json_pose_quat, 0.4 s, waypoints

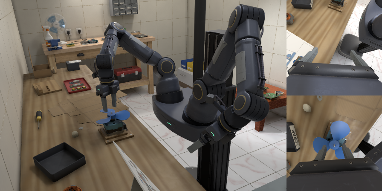R 439 -58 152, 0 0 -100, -87 -49 0, 52. L 262 426 178, 22 -61 -76, -94 -34 0, 110. Base. Camera 706 988 640, -36 -85 -38, -91 41 -5
{"right": {"position": [0.439, -0.058, 0.152], "rotation": [0.000, 0.864, -0.504, 0.003], "gripper": 0.052}, "left": {"position": [0.262, 0.426, 0.178], "rotation": [0.197, 0.770, -0.538, 0.281], "gripper": 0.110}, "base": [0.000, 0.000, 0.000]}

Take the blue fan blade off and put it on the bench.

{"right": {"position": [0.439, -0.057, 0.122], "rotation": [0.001, 0.851, -0.526, 0.002]}, "left": {"position": [0.261, 0.426, 0.178]}}
